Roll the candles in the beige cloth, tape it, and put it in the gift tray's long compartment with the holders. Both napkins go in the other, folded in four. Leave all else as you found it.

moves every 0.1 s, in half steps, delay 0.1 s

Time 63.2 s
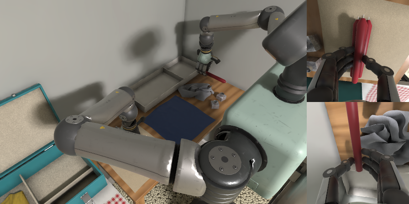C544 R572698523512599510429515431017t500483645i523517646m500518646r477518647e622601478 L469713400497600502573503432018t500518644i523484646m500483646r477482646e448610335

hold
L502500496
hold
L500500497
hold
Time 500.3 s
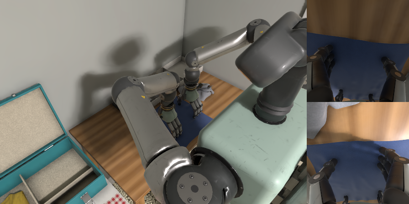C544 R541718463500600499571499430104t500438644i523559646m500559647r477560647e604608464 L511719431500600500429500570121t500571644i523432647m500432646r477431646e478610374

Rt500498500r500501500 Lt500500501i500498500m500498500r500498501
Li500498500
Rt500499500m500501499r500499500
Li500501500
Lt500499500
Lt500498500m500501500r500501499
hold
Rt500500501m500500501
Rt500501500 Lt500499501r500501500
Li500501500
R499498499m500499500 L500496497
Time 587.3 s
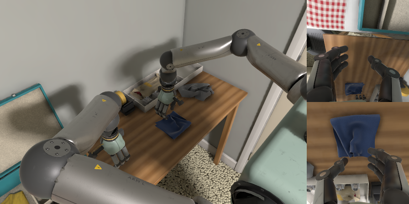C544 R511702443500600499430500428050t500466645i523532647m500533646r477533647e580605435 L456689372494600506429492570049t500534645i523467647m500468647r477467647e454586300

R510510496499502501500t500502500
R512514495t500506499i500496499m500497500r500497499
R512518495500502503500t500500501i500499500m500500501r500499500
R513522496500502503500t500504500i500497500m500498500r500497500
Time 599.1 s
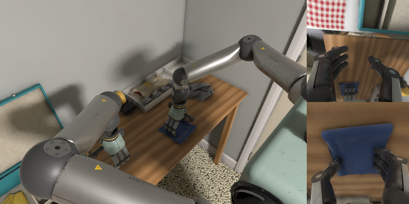C544 R524717431498600499432498427079t500451645i523547646m500547647r477547647e591613440 L456689372494600506429492570049t500534645i523467647m500468647r477467647e454586300

R528502469500502497500
R528502469
R528502472499502499500m500499500
R527502473
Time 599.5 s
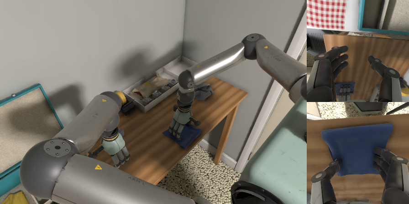C544 R529717426499600499431498428079t500451645i523547646m500547647r477547647e595612441 L456689372494600506429492570049t500534645i523467647m500468647r477467647e454586300

R525502474
R524502476501502499500
R519502480
R515502484
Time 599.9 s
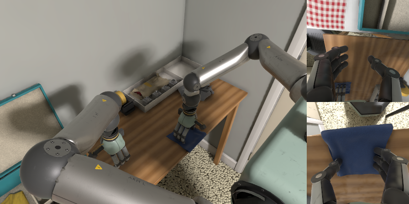C544 R534717420499600499430498429078t500451645i523547646m500547646r477547647e598613442 L456689372494600506429492570049t500534645i523467647m500468647r477467647e454586300

R512502489t500501500r500499500
R510502493
hold
R503502497
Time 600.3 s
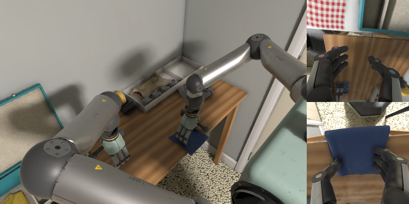C544 R536717418499600499429498429078t500451645i523547646m500547646r477547646e599613442 L456689372494600506429492570049t500534645i523467647m500468647r477467647e454586300

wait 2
R503500497r500500501
R503498497t500499501i500501501m500501501r500501501
R501494499
R501492499500498500500t500499500i500501500r500501500
R501488499
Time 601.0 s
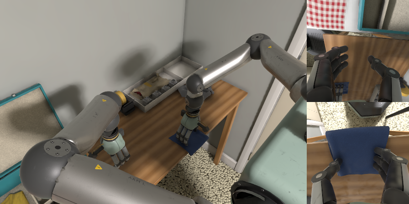C544 R537717417499600499429498429079t500451645i523548647m500548647r477548647e599613442 L456689372494600506429492570049t500534645i523467647m500468647r477467647e454586300

R501486499500498500500t500499499m500501499r500501499
R500484500500498500500
R500486500500498500500i500501500
R501486499500496500500t500499500r500501500
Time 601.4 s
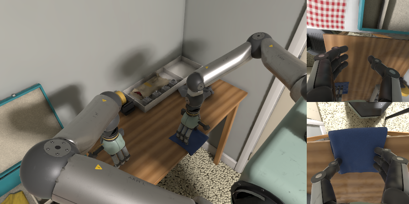C544 R537715417499600499431498428080t500450645i523548647m500548647r477548647e600612442 L456689372494600506429492570049t500534645i523467647m500468647r477467647e454586300

R503488497500496500500t500499500m500501500r500501500
R503490497500494500500i500501500
R501490499501490499500t500499500m500501500r500501500
R501490499503486500500i500501500
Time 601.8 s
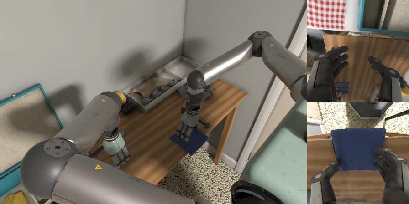C544 R537712417499600498433498426082t500449645i523549647m500549646r477549646e600610442 L456689372494600506429492570049t500534645i523467647m500468647r477467647e454586300

R502490496503484500500t500498500i500501500m500501500r500501500
R502490496503480500500i500502500r500501500
R503488497504476502500m500501500e490484495
R503488497506474500500m500502500r500502500
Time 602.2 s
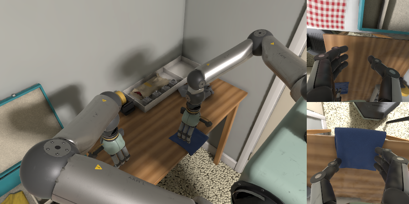C544 R537710417499600500443500418084t500448645i523550647m500550646r477550646e600609442 L456689372494600506429492570049t500534645i523467647m500468647r477467647e454586300

R502488496506472500500t500499500
R502490496506470500500t500498500i500501500
R503490494506468500500
R503488494506466500500i500502500m500501500r500501500
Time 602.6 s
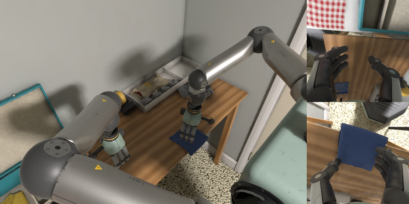C544 R537708417498600504461503408086t500447645i523551647m500551646r477551647e599605442 L456689372494600506429492570049t500534645i523467647m500468647r477467647e454586300

R503488497507464499500
R503490497507464499500t500499500m500502500r500502500
R502490496506464500500
R503490494507462502500t500498500i500501500
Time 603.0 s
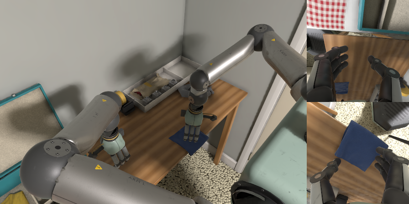C544 R538706416497600508484508402088t500446645i523552647m500552647r477552647e598603441 L456689372494600506429492570049t500534645i523467647m500468647r477467647e454586300

R504490496508462500500r500501500
R504490496507464499500t500498500i500502500m500501500r500501500e499484499
R503490494506464500500e501484499
R502492496507464502500m500502500r500502500
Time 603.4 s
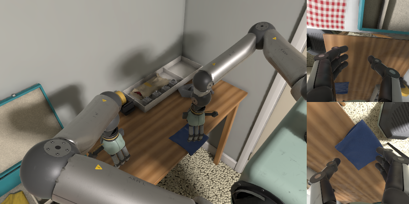C544 R538704416494599513516514402091t500445645i523553647m500553647r477553647e598601441 L456689372494600506429492570049t500534645i523467647m500468647r477467647e454586300

R503492497508466500500t500499500
R504492496507468499500t500498500i500501500
R504492496506468500500m500501500r500501500
R503494497506470500500i500502500m500501500r500501500
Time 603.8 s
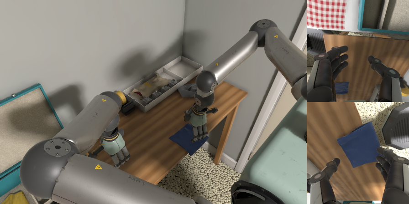C544 R538702415490598516541519411093t500444645i523554647m500555647r477555647e599599441 L456689372494600506429492570049t500534645i523467647m500468647r477467647e454586300

R503494497506472500500
R502494496503476500500t500499500m500502500r500502500
R502494496503478500500i500501500
R503494497503480500500t500498500i500501500
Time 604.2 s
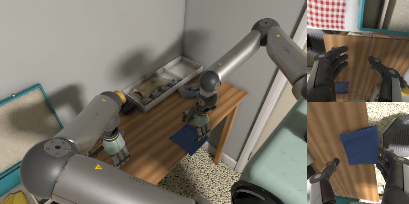C544 R539701415486598517558522422095t500443645i523556647m500556647r477556647e601598441 L456689372494600506429492570049t500534645i523467647m500468647r477467647e454586300

R503496497503486500500i500502500m500501500r500501500
R501496499503490500500m500501500r500501500
R501496499503492500500
hold
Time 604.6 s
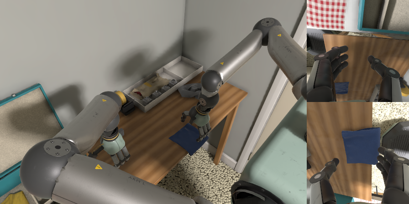C544 R539701414484597517567523430098t500441645i523557647m500557647r477557647e602598441 L456689372494600506429492570049t500534645i523467647m500468647r477467647e454586300

hold
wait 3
R500500500
hold
hold
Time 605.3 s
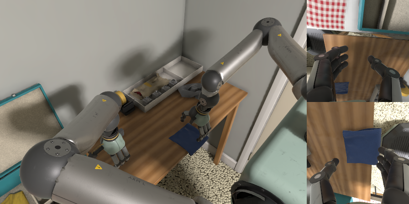C544 R539700415484597518569524431098t500441645i523558647m500557647r477557647e603598441 L456689372494600506429492570049t500534645i523467647m500468647r477467647e454586300

hold
Rt500498500i500503499m500501500r500503500
Rt500494501i500511498m500505501r500513498
Rt500491501i500526494m500511500r500528493
Rt500487501i500537486m500514500r500536487
Rt500488499i500533485m500511499r500529487
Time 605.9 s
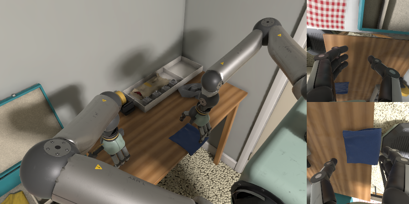C544 R539701415484597518569524431113t500434646i523575644m500565647r477576644e602598441 L456689372494600506429492570049t500534645i523467647m500468647r477467647e454586300

Ri500521487r500517490
Rm500502500r500508494
Rr500506495
hold
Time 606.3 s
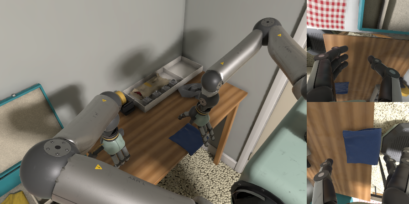C544 R539701415484597518569524431126t500425645i523602630m500574646r477599632e602598441 L456689372494600506429492570049t500534645i523467647m500468647r477467647e454586300

Rt500503500m500498500
R502498496t500505502i500499501m500493502r500500501
R503500494t500502500i500501500m500499500r500501500
R506502495501500501500t500503500m500498500
R507504493503498503500t500503499m500497499e500500500
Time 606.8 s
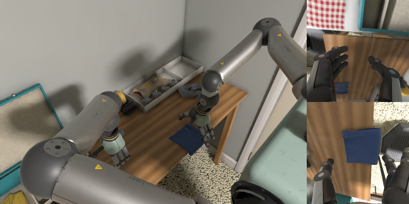C544 R539701414484597518568524431125t500427645i523602629m500570647r477603629e602598441 L456689372494600506429492570049t500534645i523467647m500468647r477467647e454586300

R508504490t500504499
R509504489503500503500t500504499m500497499
R510506488501500504500t500504500i500501499m500496500
R510508488503500506500t500503500m500495500
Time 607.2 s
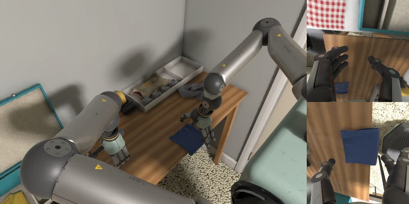C544 R540702413482596519568526432117t500432645i523601630m500566647r477603629e602598441 L456689372494600506429492570049t500534645i523467647m500468647r477467647e454586300

R510508488504500504500t500503500m500495500
R510508488504500504500t500506500m500495500
R510508488503500503500t500503500m500495500
R510508488503500503500t500505500m500495500
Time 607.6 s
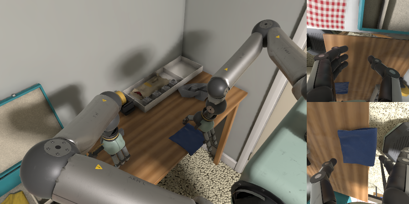C544 R542704411478595521567530433107t500436645i523601631m500561647r477603629e602600442 L456689372494600506429492570049t500534645i523467647m500468647r477467647e454586300

R510508488504500504500t500507500m500495500
R510508491504500504500t500509500m500495500
R509508492504500504500m500495500
R508508490504500504500t500507500m500495500
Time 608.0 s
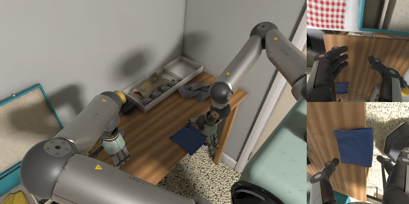C544 R544706409476594524567534433095t500443645i523601631m500555647r477603629e601602442 L456689372494600506429492570049t500534645i523467647m500468647r477467647e454586300

R508508490504498504500t500501500m500495500
R508508490506498503500t500502500m500495500
R509508492506500503500m500495500
R509508492505500506500t500503500m500495500
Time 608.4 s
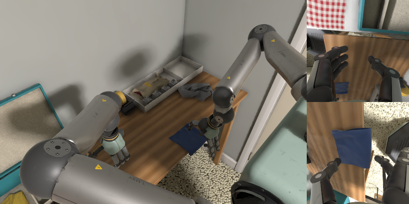C544 R545708407473593526566538435085t500447645i523601631m500549647r477603629e599604442 L456689372494600506429492570049t500534645i523467647m500468647r477467647e454586300

R507508493505500506500t500504500m500496500
R507510493505500506500t500504500m500495500
R507510493505500506500t500504500
R508510490505500506500t500506500m500495500
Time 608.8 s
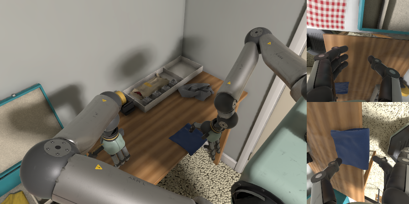C544 R547710406469590530564543437077t500450645i523601631m500544647r477603629e597607441 L456689372494600506429492570049t500534645i523467647m500468647r477467647e454586300

R506510492507500505500t500504500e475510493
R506510495507500505500t500506500m500495500e478512493
R505510493504500504500t500508500e483512496
R506510495504500504500t500509500m500495500e486514497
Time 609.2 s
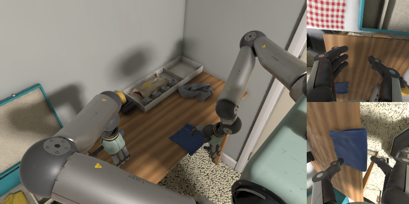C544 R548712405466588533563548438068t500454645i523601631m500540647r477603629e593610440 L456689372494600506429492570049t500534645i523467647m500468647r477467647e454586300

R504508496505500506500t500502500i500501499m500494500r500499501e486514497
R504510496505500506500t500500499i500502498m500499500r500499500e486518497
R503512497505500506500t500502500m500498500r500499500e485518495
R503514494507500505500t500505500i500502498m500498500r500501499e480526493
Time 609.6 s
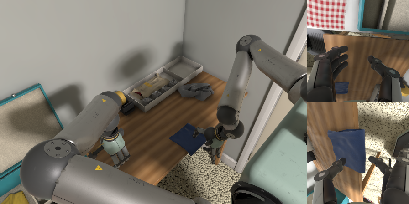C544 R548715404462585537560553440056t500460645i523601631m500534647r477602630e589613439 L456689372494600506429492570049t500534645i523467647m500468647r477467647e454587299

R502514496507502505500m500498500e479526492
R502516496505500506500t500505500m500498500r500501500e482522489
R503516497505500506500i500502498m500495499r500499501e482524492
R503510497505500506500t500501500m500499500r500499501
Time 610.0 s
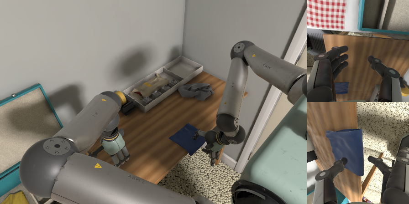C544 R548719404459582540558557442051t500464645i523600632m500533647r477603628e585618437 L456689372494600506429492570049t500534645i523467647m500468647r477467647e454586300

R502508496504500504500t500501500m500499500
R502506496t500505499i500502498m500494499r500498501
R501502499503500500500t500502500i500503497m500499500r500501500
R500500500t500503500m500497500
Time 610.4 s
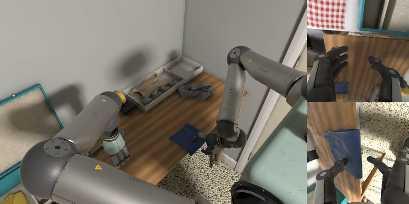C544 R548721404457580542556561444046t500466645i523599632m500530646r477602630e582622436 L456689372494600506429492570049t500534645i523467647m500468647r477467647e454586300

R496500501t500500501m500502501
R494498505
R493498507e528488515
R490498509m500501500e536490516
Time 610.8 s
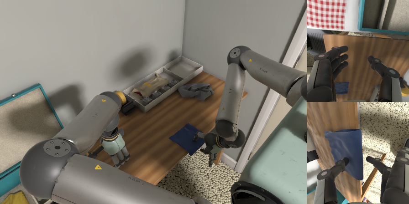C544 R547721405457579543557561444043t500468645i523599633m500529647r477602629e583622436 L455689372494600506429492570049t500534645i523467647m500468647r477467647e454586300

R490498509e535492514
R490496507e529494514
R491496505t500500499e526496511
R494498503e522500510
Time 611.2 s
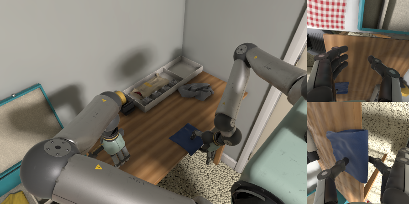C544 R545721408457579543557561445044t500468646i523599633m500530647r477602629e590621439 L456689372494600506429492570049t500534645i523467647m500468647r477467647e454586300

R497498500e521506508
Re515506505
hold
hold
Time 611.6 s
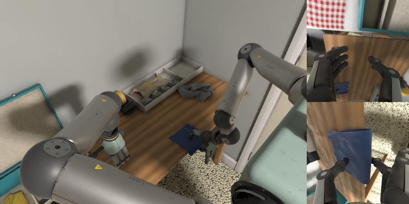C544 R544721409457579543557561444044t500468645i523599633m500530647r477602629e594622440 L456689372494600506429492570049t500534645i523467647m500468647r477467647e454586300

hold
hold
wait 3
R502496496m500499500e504506502
Rt500503500i500503497m500494499r500498502e510512502
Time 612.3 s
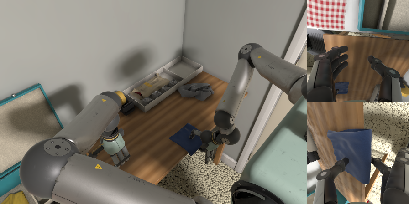C544 R544721409457579543557561444044t500468645i523599633m500530647r477602629e594622440 L456689372494600506429492570049t500534645i523467647m500468647r477467647e454586300

R502496496501500501500t500501500i500504497m500498500r500501500
R503496494t500504500m500496500
R505496493501500501500t500504500m500497500
R503494494503500503500t500504500m500495500
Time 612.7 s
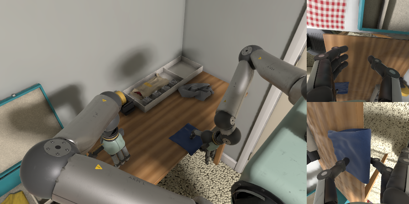C544 R544721408456579543556562445039t500470645i523601630m500526647r477603629e596624440 L456689372494600506429492570049t500534645i523467647m500468647r477467647e454586300

R503494494t500504500
R505494493501500501500t500504500m500496500r500501499
R505494493501500501500t500504500m500497500
Rt500504500m500496500
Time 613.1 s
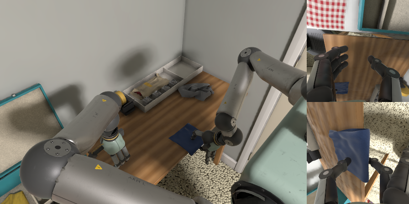C544 R545720408455578544555563445031t500474645i523602629m500522646r477601630e595626440 L456689372494600506429492570049t500534645i523467647m500468647r477467647e454586300

R504496496t500504500m500496500
R504496496t500504500m500496500
R503496494t500504500m500497500
R503494494499500499500t500504500m500496500
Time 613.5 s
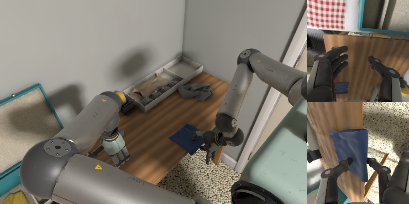C544 R545720407455577544555563446021t500479645i523602629m500517646r477601631e595628439 L456689372494600506429492570049t500534645i523467647m500468647r477467647e454586300

R503494494497500497500t500504500
R503494494496502496500t500504500m500496500
R503494494496500496500t500504500m500497500
R502496496496500496500t500504500m500496500
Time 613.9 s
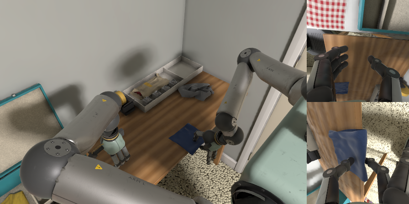C544 R546719406457580542557560444013t500483645i523602629m500514647r477601631e595627439 L456689372494600506429492570049t500534645i523467647m500468647r477467647e454586300

R502496496t500504500
R502496496497500497500t500504500m500496500
R502496496497500497500t500504500m500495500
Rt500504500m500495500
